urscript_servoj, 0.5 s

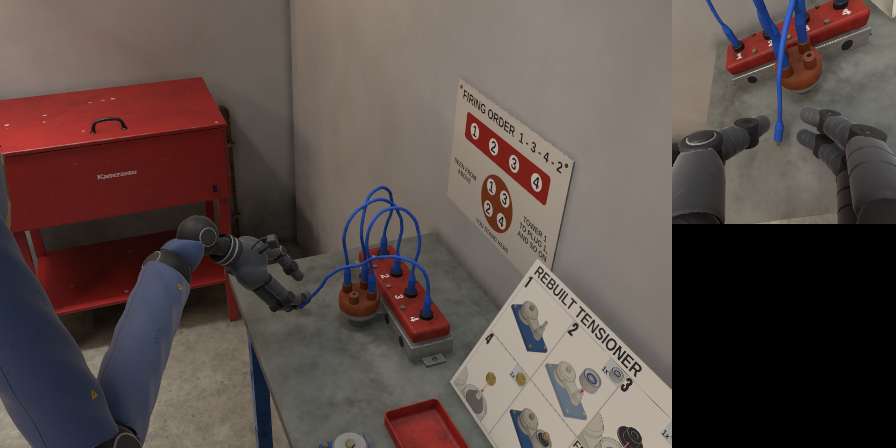R joints 16 40 -62 124 40 -71 146, 664 -149 960, 74 0 -68, -30 -89 -33, 32, tips 0 -28 177, 15 27 178, -15 27 178. Torso joints 935. Base. Camera 231 -1244 1865, 36 76 -54, 90 -43 1
servoj([0.2738, 0.7067, -1.0834, 2.1621, 0.7024, -1.2408, 2.5546])
rq_move(201)
set_thumb([0.000, -0.028, 0.177])
set_index([0.015, 0.027, 0.178])
set_middle([-0.015, 0.027, 0.178])
set_torso([0.935])
set_base([0.000, 0.000, 0.0000])

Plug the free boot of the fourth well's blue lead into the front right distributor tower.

servoj([0.1207, 0.6413, -0.8538, 2.1641, 0.3513, -1.2343, 2.7406])
set_base([0.000, 0.000, -0.0003])
